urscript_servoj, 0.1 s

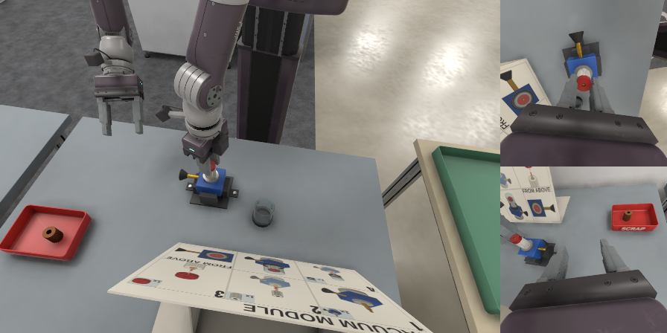R joints 20 31 85 57 132 51 6, 485 -204 985, 74 35 -57, 42 -91 0, 61. L joints -22 61 28 62 0 30 100, 487 12 950, -1 0 -100, -98 21 1, 26. Torso joints 918. Base. Camera 806 182 1449, -56 -13 -82, -30 95 6
servoj([0.3440, 0.5467, 1.4845, 1.0019, 2.3016, 0.8912, 0.0978]) # right
rq_move(89) # right
servoj([-0.3905, 1.0585, 0.4823, 1.0880, 0.0077, 0.5169, 1.7476]) # left
rq_move(184) # left
set_torso([0.918])
set_base([0.000, 0.000, 0.0000])

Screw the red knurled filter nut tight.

servoj([-0.3925, 1.0587, 0.4837, 1.0876, -0.0001, 0.5177, 1.2718]) # left
rq_move(200) # left
set_base([0.000, 0.000, -0.0002])
